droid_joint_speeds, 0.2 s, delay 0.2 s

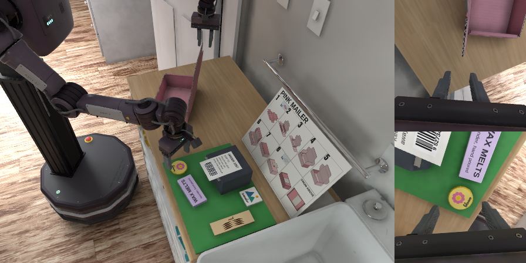R joints 37 3 9 65 -14 -102 -148, 624 -286 69, 0 0 -100, -46 -89 0, 79. L joints 106 25 -122 60 -74 28 -143, 617 235 179, -1 -5 -100, -100 -3 2, 34. Torso joints 750. Base. Camera 810 -889 885, -13 66 -74, 98 20 0

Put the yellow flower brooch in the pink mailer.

[0.00, 0.00, 0.00, 0.00, 0.00, 0.00, 0.00, 0.28, 0.00, 0.00, 0.00, 0.00, 0.00, 0.00, 0.00, 0.69, 0.000, 0.000, 0.000, 0.00]
